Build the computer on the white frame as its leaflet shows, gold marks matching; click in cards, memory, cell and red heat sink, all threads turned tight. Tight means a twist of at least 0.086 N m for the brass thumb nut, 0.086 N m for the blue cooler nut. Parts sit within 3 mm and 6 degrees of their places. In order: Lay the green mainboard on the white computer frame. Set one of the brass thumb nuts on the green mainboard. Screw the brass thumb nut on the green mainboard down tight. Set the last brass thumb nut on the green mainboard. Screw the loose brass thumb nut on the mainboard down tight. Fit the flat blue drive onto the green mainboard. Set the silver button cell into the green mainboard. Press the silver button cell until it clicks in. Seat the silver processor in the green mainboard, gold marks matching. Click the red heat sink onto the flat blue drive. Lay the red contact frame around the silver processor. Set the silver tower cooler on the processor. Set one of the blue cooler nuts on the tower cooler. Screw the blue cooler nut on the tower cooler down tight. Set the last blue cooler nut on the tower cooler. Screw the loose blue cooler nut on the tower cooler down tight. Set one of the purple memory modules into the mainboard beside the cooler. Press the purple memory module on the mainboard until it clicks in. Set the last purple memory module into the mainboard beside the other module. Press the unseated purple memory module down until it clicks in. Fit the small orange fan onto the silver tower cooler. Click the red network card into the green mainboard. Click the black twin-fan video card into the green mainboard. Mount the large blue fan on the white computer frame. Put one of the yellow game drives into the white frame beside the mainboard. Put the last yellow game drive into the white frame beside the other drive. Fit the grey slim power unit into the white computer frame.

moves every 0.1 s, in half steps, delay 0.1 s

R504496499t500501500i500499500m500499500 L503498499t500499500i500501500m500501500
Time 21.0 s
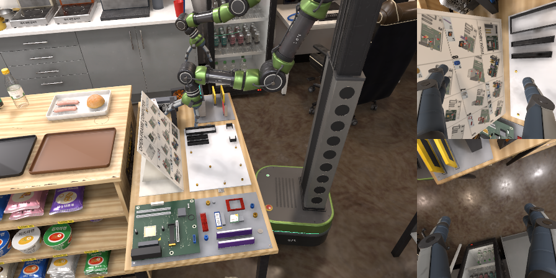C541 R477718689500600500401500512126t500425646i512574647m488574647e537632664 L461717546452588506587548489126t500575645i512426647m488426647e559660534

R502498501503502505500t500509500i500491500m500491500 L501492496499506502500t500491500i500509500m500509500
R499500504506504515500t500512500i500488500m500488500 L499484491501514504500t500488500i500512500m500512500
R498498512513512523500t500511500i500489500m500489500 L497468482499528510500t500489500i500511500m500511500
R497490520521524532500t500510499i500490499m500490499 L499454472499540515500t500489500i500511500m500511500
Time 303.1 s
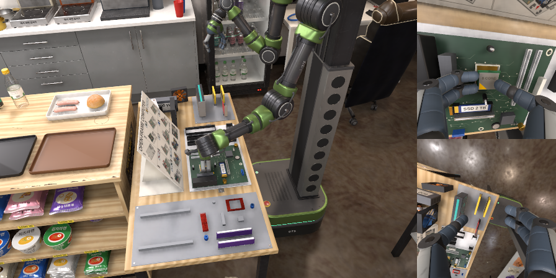C541 R503690666500600500586500550065t500458645i512540646m488540646e577694653 L486755506495599514488486598024t500521629i512480631m488480631e564687524

L502498501
hold
hold
hold
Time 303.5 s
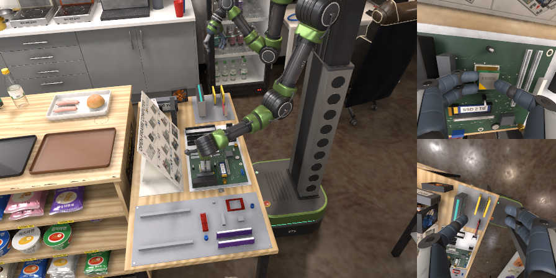C541 R503690666500600500586500550065t500458645i512540646m488540646e577694653 L486756506495599514488486598024t500521629i512480631m488480631e564687524

hold
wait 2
L503500499502502501500
L502502501
L502506501
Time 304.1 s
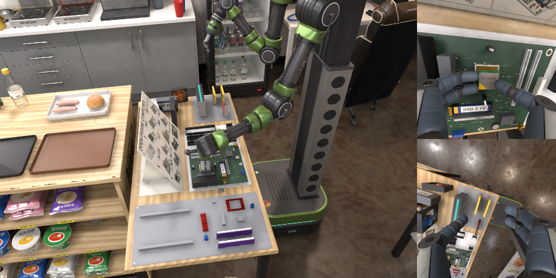C541 R503690666500600500586500550065t500458645i512540646m488540646e577694653 L486755506495599514489485598024t500521629i512480631m488480631e564687524

L502510501
L501512498
L501498498
hold
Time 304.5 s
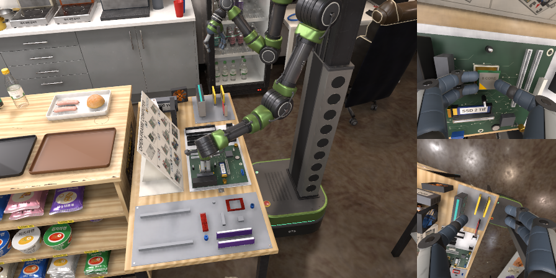C541 R503690666500600500586500550065t500458645i512540646m488540646e577694653 L486756506495599514489486598024t500521629i512480631m488480630e564687523

hold
hold
hold
hold
L504496498
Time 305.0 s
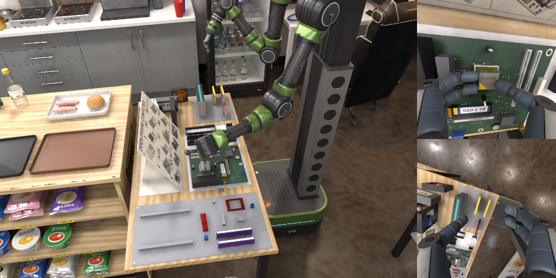C541 R503690666500600500586500550065t500458645i512540646m488540646e577694653 L485756506494599514489485598024t500521629i512480631m488480630e564687523

L504494498
L504494498
L503494499501500503500
L503496499
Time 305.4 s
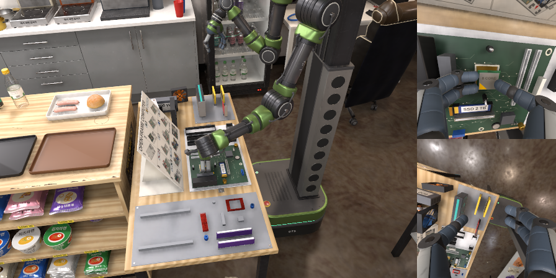C541 R503690666500600500586500550065t500458645i512540646m488540646e577694653 L486755506494599515489485598024t500521629i512480631m488480630e564687523

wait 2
L501500498
L500502496498498499500
L500504496
L502498501500500500500
